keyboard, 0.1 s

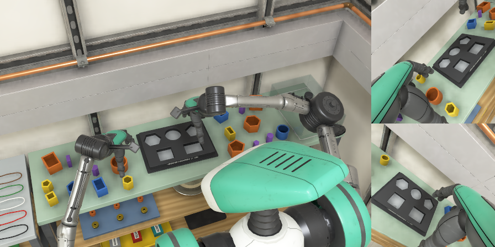R 25 947 881, 0 100 0, -35 0 93, 96, tips 15 -12 123, 24 105 124, 6 106 125, -10 40 66, -21 39 60. L -178 996 802, 15 99 7, -11 8 -99, 96, tips 15 12 123, 24 -105 124, 6 -106 125, -10 -40 66, -21 -39 60. Base. Camera 1975, 0 73 69, 100 0 0

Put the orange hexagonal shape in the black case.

L> d1 f4 w9 k1 j1
